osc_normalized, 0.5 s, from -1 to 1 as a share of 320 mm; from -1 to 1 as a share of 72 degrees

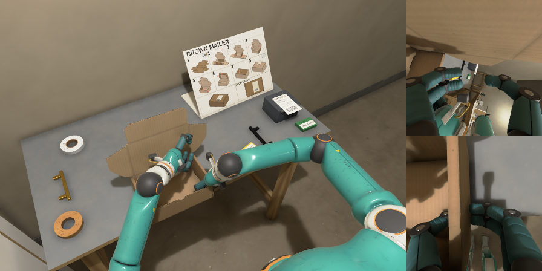R 552 -47 19, 40 5 -92, -1 -100 -6, 4, tips 0 -22 131, 12 -1 130, -12 -1 130. L 624 -16 174, 51 -81 -29, 21 -21 95, 35, tips 0 25 128, 12 -28 129, -12 -26 129. Base. Camera 46 276 930, 58 -34 -74, -50 -87 1

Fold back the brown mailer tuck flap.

[0.104, -0.154, -0.015, 0.005, 0.001, 0.021, 1.00, 0.000, 0.000, 0.000, 0.000, 0.002, 0.004, 0.000, 0.000, 0.000, 0.116, 0.162, 0.305, -0.074, 0.433, 0.099, 0.35, 0.000, 0.000, 0.000, 0.000, 0.000, 0.000, 0.000, 0.000, 0.000, 0.000, 0.000, 0.000]
